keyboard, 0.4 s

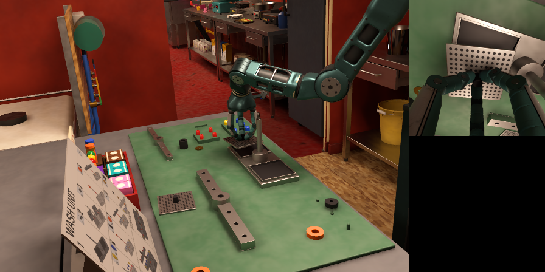R 82 524 1312, -1 100 0, 3 0 -100, 9, tips 0 -12 152, 12 7 152, -12 7 152. Base. Camera 1487, -3 37 93, 100 9 0

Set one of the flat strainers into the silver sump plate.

> d18 f18 w4 e8 thumb 0 0 1
